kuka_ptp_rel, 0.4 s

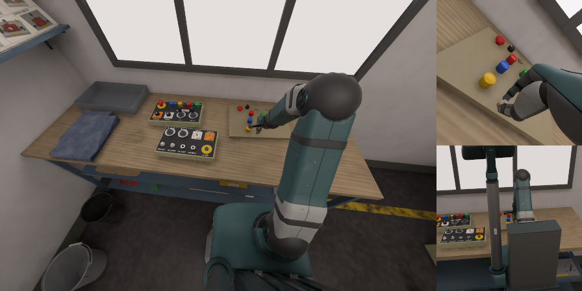R joints 2 30 118 -5 0, 598 -5 81, 1 0 -100, 100 -4 1, 0, tips 15 35 124, 16 57 125, 7 44 64. Torso joints 607. Base. Camera 11 179 747, 57 5 -82, 9 -100 0

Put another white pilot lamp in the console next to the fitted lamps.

PTP_REL {A1 -12.19, A2 -3.86, A3 4.35, A4 -0.42, A5 0.08}
GRIP(0.0)
SET_middle({middle_x 0.1, middle_y 1.1, middle_z -0.3})
